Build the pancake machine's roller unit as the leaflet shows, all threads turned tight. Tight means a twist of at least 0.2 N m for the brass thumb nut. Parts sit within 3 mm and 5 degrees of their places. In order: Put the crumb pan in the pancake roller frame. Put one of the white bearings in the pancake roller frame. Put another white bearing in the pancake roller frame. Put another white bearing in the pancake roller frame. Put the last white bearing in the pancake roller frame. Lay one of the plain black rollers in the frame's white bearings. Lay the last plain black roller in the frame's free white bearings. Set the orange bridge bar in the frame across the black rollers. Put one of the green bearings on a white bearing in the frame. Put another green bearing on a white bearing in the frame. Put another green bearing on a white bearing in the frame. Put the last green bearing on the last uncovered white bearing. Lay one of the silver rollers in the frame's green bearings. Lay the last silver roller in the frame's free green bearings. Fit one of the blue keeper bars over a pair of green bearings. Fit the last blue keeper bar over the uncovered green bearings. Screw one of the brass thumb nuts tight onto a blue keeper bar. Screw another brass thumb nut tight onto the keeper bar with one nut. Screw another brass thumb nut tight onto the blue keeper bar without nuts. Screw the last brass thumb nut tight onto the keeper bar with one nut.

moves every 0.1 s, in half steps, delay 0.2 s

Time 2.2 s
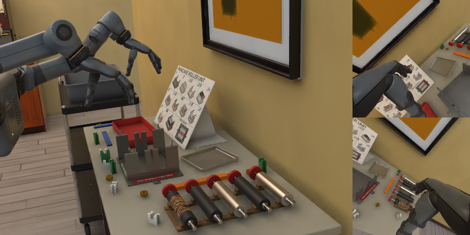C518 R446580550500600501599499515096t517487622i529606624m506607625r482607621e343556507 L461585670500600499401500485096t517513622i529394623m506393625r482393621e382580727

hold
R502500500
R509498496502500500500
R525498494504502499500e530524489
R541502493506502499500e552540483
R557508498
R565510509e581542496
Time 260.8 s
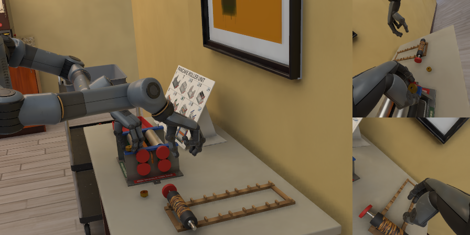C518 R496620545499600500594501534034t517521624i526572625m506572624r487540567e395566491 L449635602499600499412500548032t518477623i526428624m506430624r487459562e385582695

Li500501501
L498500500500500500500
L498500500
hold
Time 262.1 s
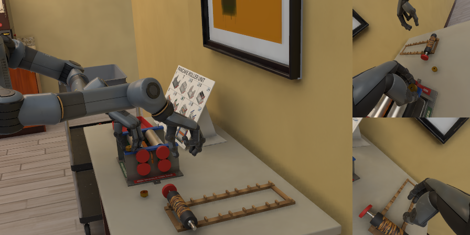C518 R496620544499600500594501534034t517521624i526572625m506572624r487540567e395566491 L449635602500600499406500533019t516472624i525436625m506437625r487460566e384586691

Lt506458479i498523490m500520490
L500500500500502500500m500518491r500500497
L500500498500518500500i498523490m500519490r500500497
L500500498500536500500r500500497e503474518
L498500500500550500500m500518491r500500497
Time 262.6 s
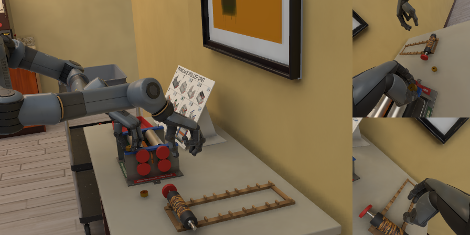C518 R496620544499600500594501534034t517521624i526572625m506572624r487540567e395566491 L449636602500600499406500535015t516470623i525437625m506439624r487460563e384586692

L498500498500556500500
L497500496500558500500t503462482i498523491m500517492r500499497
L497500496500558500500t500463482m500516492
R497498496 L495500497498554500500t498464483m500514493
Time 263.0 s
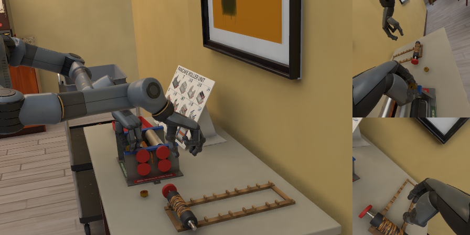C518 R497620545499600500594501534034t517521624i526572625m506572624r487540567e395566491 L449636602500600500426500567013t522469623i525437625m506441623r487460559e385580696

L495498495498546500500t495466484m500512494r500499499
L493498495500528500500t493467485i498523491m500510495
Lt491469485i498522491r500499499
Lt490470487i498522492m500508496r500499499
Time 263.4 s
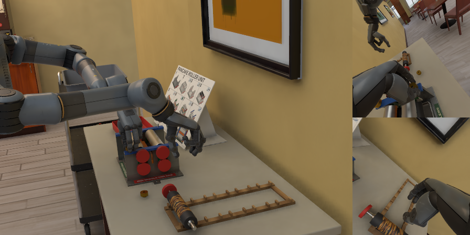C518 R497620544499600500594501534034t517521624i526572625m506572624r487540567e395566491 L449635602500600499454501589012t526468623i525436625m506444623r487458557e388571696

Lt489471487i498521492
Rt500498500i500502500m500502500 Lt495478492i499516495m500506497
Lt497492498i500506499m500502499
R496500501t500499500i500502500 Lt501500500i500499500m500500499
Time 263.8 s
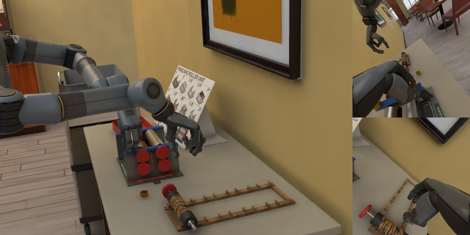C518 R496620544499600500594501534035t517521624i526572625m506572624r487540567e395566491 L449635602500600499455501589013t524468623i525436625m506443623r486457556e389571696

R489508508500498500500 L491496495t500501500m500499500
R476520516500494500500 L491496495t500501500i500499500m500498500
R457536530500490500500 L491494494t499502500i500499500m500497500
R437552546500484500500 L491492494t498505499i500496499m500492500r500501502
